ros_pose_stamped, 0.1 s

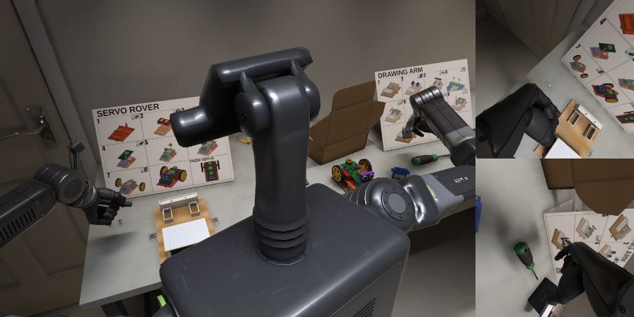R 246 -855 109, -43 -64 -64, 90 -25 -35, 48, tips 15 3 125, 15 90 126, 7 43 74, -10 40 66, -22 39 59. L 510 117 118, -3 -80 -60, -61 -47 64, 0, tips 21 -44 80, 17 -48 125, 6 -43 74, -10 -40 66, -22 -39 60. Base. Camera -156 168 667, 70 -42 -57, -54 -84 -4
right_pose: {position: {x: 0.2465, y: -0.8551, z: 0.1086}, orientation: {x: 0.679, y: 0.601, z: -0.409, w: 0.107}}
right_gripper: {position: 0.0482}
right_thumb: {thumb_x: 0.0147, thumb_y: 0.0035, thumb_z: 0.1246}
right_index: {index_x: 0.0147, index_y: 0.0899, index_z: 0.1258}
right_middle: {middle_x: 0.0067, middle_y: 0.0434, middle_z: 0.0737}
right_ring: {ring_x: -0.0098, ring_y: 0.0403, ring_z: 0.0658}
right_little: {little_x: -0.0216, little_y: 0.0388, little_z: 0.0591}
left_pose: {position: {x: 0.5105, y: 0.1167, z: 0.1176}, orientation: {x: 0.845, y: -0.295, z: 0.133, w: 0.424}}
left_gripper: {position: 0.0000}
left_thumb: {thumb_x: 0.0210, thumb_y: -0.0440, thumb_z: 0.0803}
left_index: {index_x: 0.0171, index_y: -0.0481, index_z: 0.1246}
left_middle: {middle_x: 0.0061, middle_y: -0.0435, middle_z: 0.0743}
left_ring: {ring_x: -0.0101, ring_y: -0.0400, ring_z: 0.0663}
left_little: {little_x: -0.0223, little_y: -0.0388, little_z: 0.0597}
base: {forward: 0.0000, left: 0.0000, turn_left: 0.000}

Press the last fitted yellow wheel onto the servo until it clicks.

right_pose: {position: {x: 0.2465, y: -0.8551, z: 0.1086}, orientation: {x: 0.678, y: 0.601, z: -0.408, w: 0.107}}
right_gripper: {position: 0.0419}
right_thumb: {thumb_x: 0.0443, thumb_y: 0.0240, thumb_z: 0.1221}
right_index: {index_x: 0.0172, index_y: 0.1070, index_z: 0.1213}
right_middle: {middle_x: 0.0052, middle_y: 0.0499, middle_z: 0.0953}
right_ring: {ring_x: -0.0103, ring_y: 0.0408, ring_z: 0.0773}
right_little: {little_x: -0.0206, little_y: 0.0383, little_z: 0.0631}
left_pose: {position: {x: 0.5104, y: 0.1165, z: 0.1177}, orientation: {x: 0.846, y: -0.296, z: 0.133, w: 0.424}}
left_thumb: {thumb_x: 0.0210, thumb_y: -0.0441, thumb_z: 0.0804}
left_index: {index_x: 0.0170, index_y: -0.0479, index_z: 0.1248}
left_middle: {middle_x: 0.0061, middle_y: -0.0432, middle_z: 0.0739}
left_ring: {ring_x: -0.0099, ring_y: -0.0398, ring_z: 0.0668}
left_little: {little_x: -0.0222, little_y: -0.0389, little_z: 0.0599}
